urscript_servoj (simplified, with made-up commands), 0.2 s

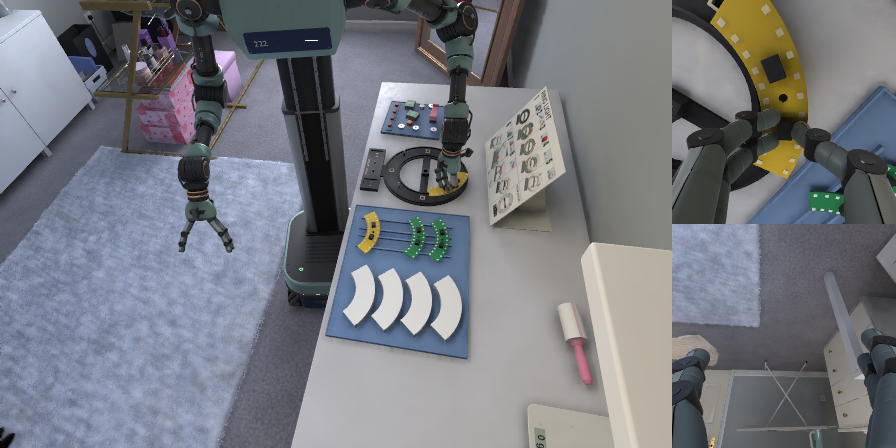R joints -13 10 101 9 -54 -88, 471 -290 137, 55 0 -83, 0 100 0, 126, tips 0 -75 146, 12 74 147, -12 74 147. L joints -43 48 98 42 -53 -149, 183 466 70, -1 1 -100, 92 38 -1, 9, tips 0 14 145, 12 -11 146, -12 -12 146. Torso joints 880. Base. Camera 1205 204 1121, -63 -8 -77, -3 100 -8
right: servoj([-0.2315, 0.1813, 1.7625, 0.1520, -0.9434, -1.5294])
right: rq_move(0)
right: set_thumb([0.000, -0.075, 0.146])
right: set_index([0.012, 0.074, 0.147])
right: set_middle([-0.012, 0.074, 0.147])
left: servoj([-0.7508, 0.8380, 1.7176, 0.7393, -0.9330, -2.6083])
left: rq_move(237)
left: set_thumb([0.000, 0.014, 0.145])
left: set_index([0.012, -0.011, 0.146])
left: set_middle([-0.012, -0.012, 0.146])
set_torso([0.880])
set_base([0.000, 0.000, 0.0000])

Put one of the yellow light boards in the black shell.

left: servoj([-0.7578, 0.8131, 1.7173, 0.7085, -0.9340, -2.6071])
left: rq_move(255)
left: set_thumb([0.000, 0.005, 0.141])
left: set_index([0.012, -0.004, 0.144])
left: set_middle([-0.012, -0.004, 0.143])
set_base([0.000, 0.000, -0.0003])
